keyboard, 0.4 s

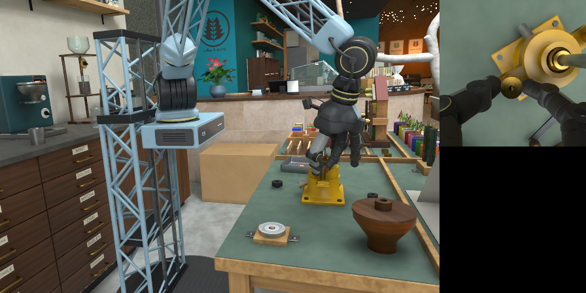R 254 241 812, -16 95 27, 79 -4 61, 23, tips 0 -26 176, 30 96 176, 0 21 177, -30 100 174. Camera 349, -1 21 98, 100 6 0

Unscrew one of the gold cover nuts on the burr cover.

> a1 f1 s1 e30 z5 thumb 0 -3 0 middle 0 3 0
